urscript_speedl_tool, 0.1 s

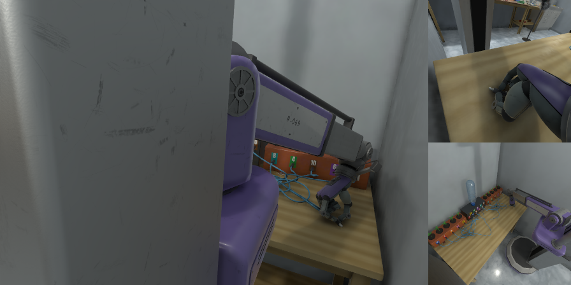R 372 443 709, 15 91 -39, -98 8 -19, 0, tips 18 36 104, 19 57 103, 7 33 72, -8 28 65, -17 31 58. Base. Camera 444, 1 30 96, 100 -5 0

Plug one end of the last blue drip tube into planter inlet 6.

speedl(in_tool([0.000, 0.000, 0.000, 0.00, 0.00, 0.00]), a=5)
rq_move(254)
set_thumb([0.002, -0.030, 0.020])
set_index([-0.008, 0.018, 0.019])
set_middle([0.000, 0.000, 0.000])
set_ring([0.000, 0.000, 0.000])
set_little([0.000, 0.000, 0.000])
set_base([0.000, 0.000, 0.00])
